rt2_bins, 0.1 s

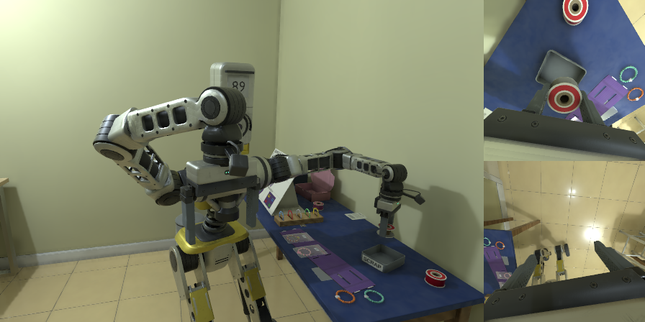R 475 -259 362, 0 0 -100, 0 -100 0, 110. L 387 442 133, 0 0 -100, 24 -97 0, 54. Base. Camera 873 -477 589, -82 53 -23, 54 84 1

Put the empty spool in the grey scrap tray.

0 128 128 128 128 128 128 0 127 130 124 128 128 117 134 128 128 128
